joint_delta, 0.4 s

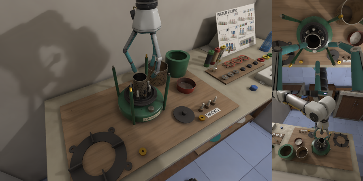R joints 114 16 -99 80 -71 90 2, 537 48 1032, -1 0 -100, -50 -87 1, 72, tips 0 -42 199, 37 21 200, -37 21 200. Torso joints 304. Camera 182 271 1322, 65 -32 -69, -48 -88 -5

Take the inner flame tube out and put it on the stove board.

R486469496451490491481501t500500500i500500500m500500500
